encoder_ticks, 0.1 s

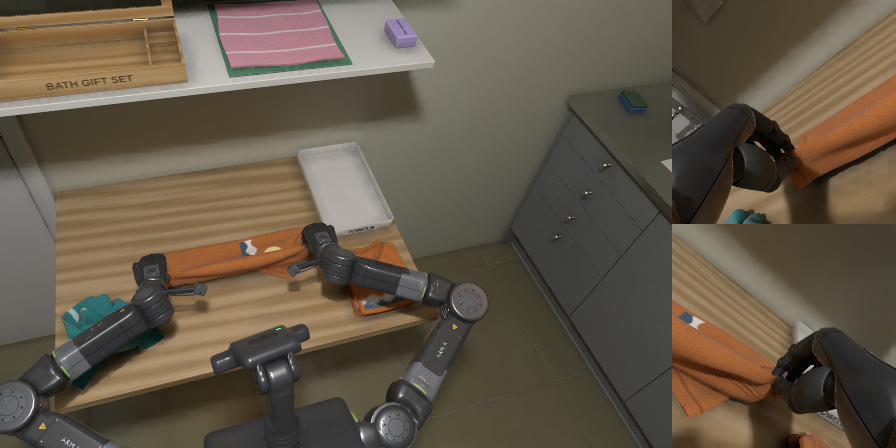R joints 127 54 -92 116 -131 70 -110, 634 -203 87, 38 0 -92, 92 0 38, 0, tips 17 48 121, 23 59 125, 4 55 124, -12 53 122, -27 55 109. L joints 125 51 -91 116 48 -73 72, 633 182 86, 38 0 -93, -93 0 -38, 0, tips 17 -44 122, 22 -58 125, 4 -54 124, -12 -52 122, -28 -54 109. Torso joints 84. Base. Camera -181 93 1244, 58 -26 -77, -30 -95 9
3488,2665,998,3372,560,2841,800,0,17,48,121,23,59,125,4,55,124,-12,53,122,-27,55,109,3474,2626,1014,3371,2599,1222,2873,0,17,-44,122,22,-58,125,4,-54,124,-12,-52,122,-28,-54,109,84,0,0,2048

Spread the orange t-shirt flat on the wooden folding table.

3465,2678,990,3401,507,2833,833,0,19,68,110,20,42,119,4,51,121,-12,54,122,-27,55,109,3455,2636,1003,3400,2547,1225,2905,0,19,-66,110,20,-42,118,4,-50,121,-12,-53,122,-28,-55,109,84,0,0,2048
